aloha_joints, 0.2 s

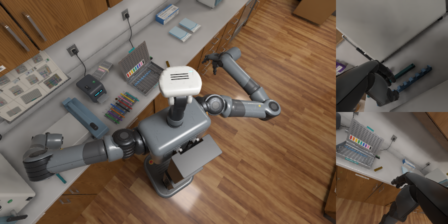R joints -62 62 61 136 83 -60 8, 345 -495 248, 0 0 -100, 100 0 0, 96, tips 17 -13 122, 29 106 123, 6 107 125, -18 107 121. L joints 75 99 -122 85 -109 62 -52, 337 649 37, -1 4 -100, 41 -91 -4, 22, tips 17 -28 123, 25 -67 125, 6 -66 125, -13 -40 66. Torso joints 757. Base. Camera -150 187 1121, 36 -26 -90, -52 -85 4
[1.317, 1.733, -2.132, 1.487, -1.894, 1.074, -0.914, 0.23, 0.017, -0.028, 0.123, 0.025, -0.067, 0.125, 0.006, -0.066, 0.125, -0.013, -0.040, 0.066, -1.076, 1.081, 1.057, 2.377, 1.443, -1.046, 0.138, 1.00, 0.017, -0.013, 0.122, 0.029, 0.106, 0.123, 0.006, 0.107, 0.125, -0.018, 0.107, 0.121, 0.757, 0.000, 0.000, 0.000]

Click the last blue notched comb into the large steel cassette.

[1.300, 1.711, -2.135, 1.474, -1.890, 1.059, -0.900, 0.23, 0.017, -0.028, 0.124, 0.025, -0.067, 0.125, 0.006, -0.066, 0.125, -0.013, -0.041, 0.067, -1.076, 1.083, 1.056, 2.376, 1.442, -1.045, 0.139, 1.00, 0.017, -0.013, 0.122, 0.029, 0.106, 0.124, 0.006, 0.107, 0.125, -0.018, 0.107, 0.121, 0.757, 0.000, 0.000, 0.000]
